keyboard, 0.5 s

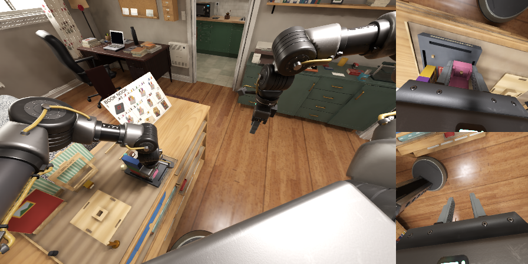R 225 398 385, 0 100 0, 38 0 93, 37. L -220 643 303, -16 98 6, -37 0 -93, 41. Base. Head -18 48. Camera 718, 0 74 67, 100 0 0

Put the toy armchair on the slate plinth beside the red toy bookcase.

L> f6 x10
